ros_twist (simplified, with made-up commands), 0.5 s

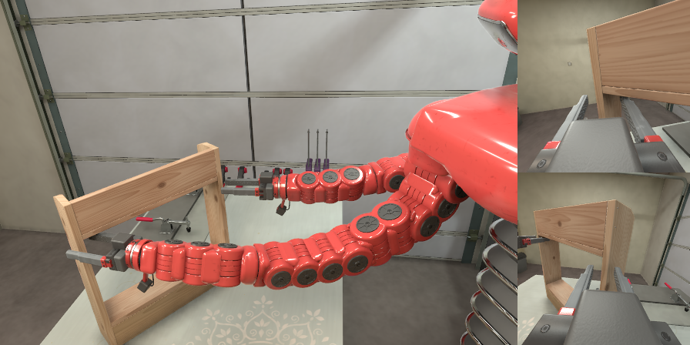R 417 622 341, 39 92 -1, 92 -39 0, 39. L 247 989 347, 53 85 -1, 85 -53 0, 60. Camera -547 738 874, 87 -19 -46, -24 -97 -6

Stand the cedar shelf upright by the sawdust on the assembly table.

right_twist: {linear: {x: -0.030, y: -0.065, z: -0.010}, angular: {x: 0.00, y: 0.00, z: -0.01}}
right_gripper: {position: 0.079}
left_twist: {linear: {x: -0.083, y: -0.129, z: -0.020}, angular: {x: -0.01, y: 0.01, z: 0.01}}
left_gripper: {position: 0.080}
